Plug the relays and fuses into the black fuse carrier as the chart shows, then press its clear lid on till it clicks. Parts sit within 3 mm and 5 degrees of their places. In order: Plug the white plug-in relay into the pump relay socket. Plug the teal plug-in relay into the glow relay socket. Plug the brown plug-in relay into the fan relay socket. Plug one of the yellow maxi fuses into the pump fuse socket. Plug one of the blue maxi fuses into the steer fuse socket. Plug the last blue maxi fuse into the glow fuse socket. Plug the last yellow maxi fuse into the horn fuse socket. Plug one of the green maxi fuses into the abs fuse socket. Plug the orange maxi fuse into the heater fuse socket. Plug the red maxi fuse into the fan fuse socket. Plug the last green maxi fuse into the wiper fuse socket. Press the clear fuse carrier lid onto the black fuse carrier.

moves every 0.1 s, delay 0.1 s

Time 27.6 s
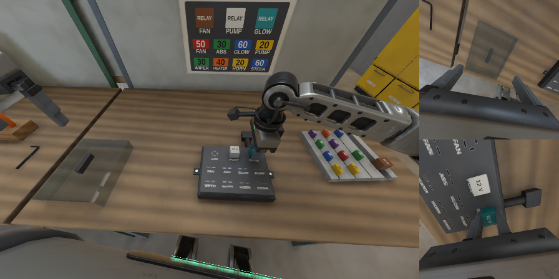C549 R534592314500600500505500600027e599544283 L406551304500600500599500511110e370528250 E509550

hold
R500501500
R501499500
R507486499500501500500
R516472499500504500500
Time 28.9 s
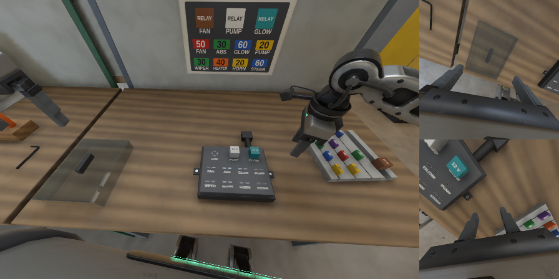C549 R564582313500600500547500588048e617538265 L406551304500600500599500511110e370528250 E509550

R543500496500520500500
R543500496500519500500
R542500497500519500500
R542500497500519499500
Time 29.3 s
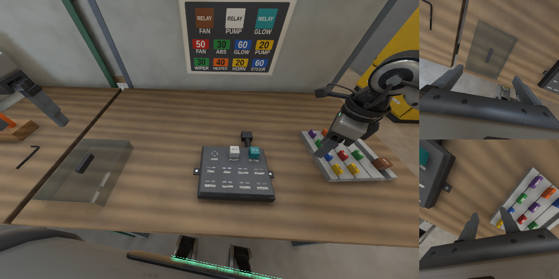C549 R582582311500600500570500571048e623536252 L406551304500600500599500511110e370528250 E509550

R543500497500520499500
R543500497500520500500
R543500497500519500500
R543500497500519500500
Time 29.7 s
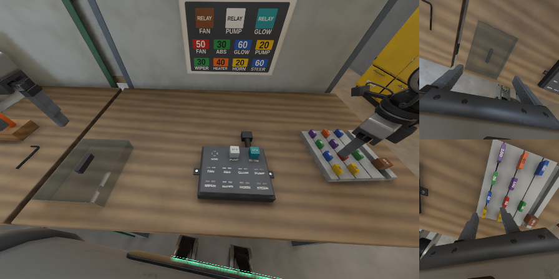C549 R601582310500600500588500548048e627535243 L406551304500600500599500511110e370528250 E509550

R543501497500520500500
R543502497500520499500
R542505497500519499500
R541509497500518500500
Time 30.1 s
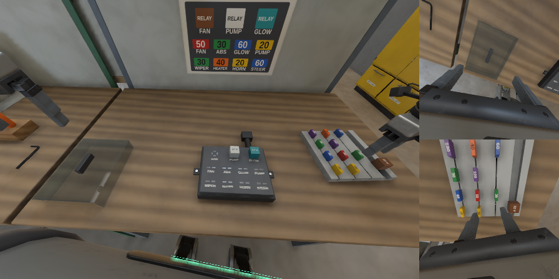C549 R619582308500600500598500520048e628533237 L406551304500600500599500511110e370528250 E509550

R533515497500512500500
R523518498
R512512499
R504505500
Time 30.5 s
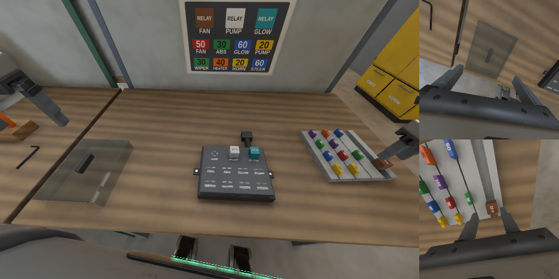C549 R633588307499600500600501503048e628534235 L406551304500600500599500511110e370528250 E509550

hold
hold
R499510500
R499520500
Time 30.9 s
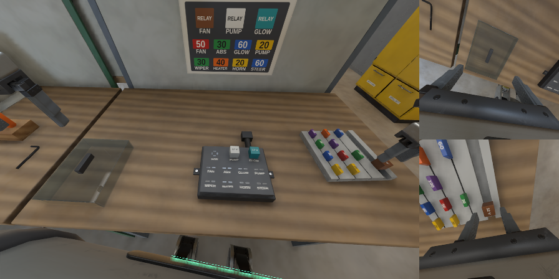C549 R634589307500600500600500503048e628534235 L406551304500600500599500511110e370528250 E509550

R500521500
R500514501
R500507500
hold
